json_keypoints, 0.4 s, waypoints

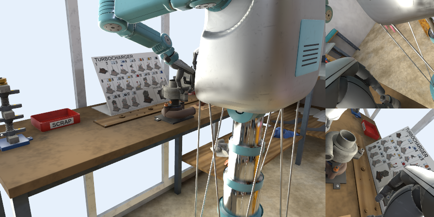R 398 -215 202, 0 0 -100, 70 72 0, 17, tips 15 25 124, 16 69 126, 6 44 74. L 306 -3 143, 0 0 -100, 45 89 0, 9, tips 16 -30 124, 16 -65 125, 6 -43 67. Base. Camera -438 827 406, 70 -65 -30, -68 -73 0
{"right": {"points": [397.5, -214.6, 322.4, 384.9, -228.1, 202.4, 410.5, -201.8, 202.3], "thumb": [14.8, 24.6, 124.5], "index": [15.7, 69.3, 125.6], "middle": [6.1, 43.5, 74.3]}, "left": {"points": [306.6, -3.6, 263.1, 313.0, 9.9, 143.1, 299.8, -16.0, 143.0], "thumb": [16.1, -30.1, 123.8], "index": [15.6, -65.0, 125.1], "middle": [6.1, -43.4, 67.3]}, "base": [0.0, 0.0, 0.000]}

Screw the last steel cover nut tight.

{"right": {"points": [397.5, -214.8, 322.2, 384.9, -228.3, 202.2, 410.6, -201.9, 202.2], "thumb": [14.6, 24.4, 124.5], "index": [15.7, 69.0, 125.6], "middle": [6.1, 43.6, 74.5]}, "left": {"points": [305.9, -3.3, 262.1, 309.8, 12.1, 142.3, 302.4, -15.9, 141.9], "thumb": [15.6, -29.8, 123.9], "index": [15.5, -64.8, 125.0], "middle": [6.1, -43.2, 73.5]}, "base": [0.0, -0.1, 0.000]}
